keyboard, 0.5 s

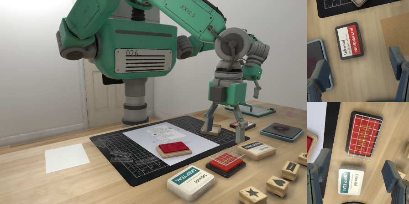R 179 195 471, 0 100 0, 61 0 -79, 77. L 393 170 836, -34 87 -35, -60 8 79, 87. Base. Camera 1042, 0 23 97, 100 0 0

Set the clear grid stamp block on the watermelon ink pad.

R> a29 r35 s4
